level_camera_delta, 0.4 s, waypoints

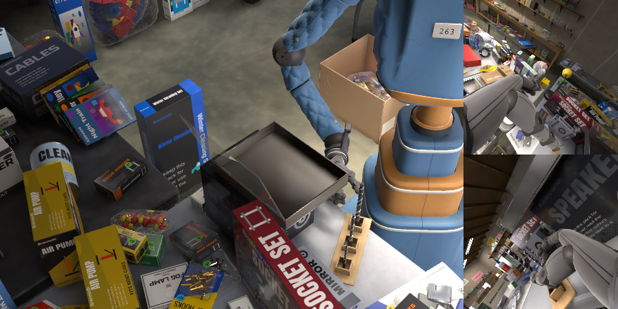R 236 1210 1039, 48 -2 -88, -87 -7 -48, 34, tips 17 22 124, 26 72 125, 6 72 125, -13 40 66. L 572 790 791, -85 50 13, 6 -16 98, 96, tips 17 13 122, 29 -106 124, 6 -107 125, -18 -107 121. Camera 1311, -4 71 70, 100 6 0

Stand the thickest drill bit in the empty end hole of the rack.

R469473555500500500501t500500500i500499500m500500500r500501499 L500500500500500500500
